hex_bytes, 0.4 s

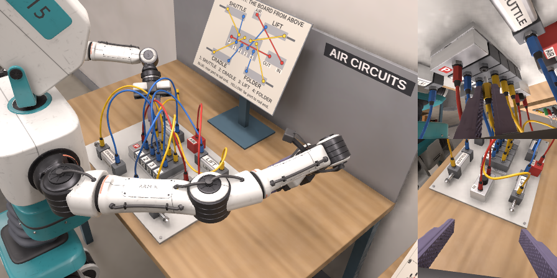R 146 817 800, -52 77 37, 58 0 82, 110. L -179 893 1126, 11 66 -74, 99 0 15, 14. Base. Camera 1000, 0 64 77, 100 0 0

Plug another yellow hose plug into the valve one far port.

80080080080080080023A83A802826800800800FF0800800800
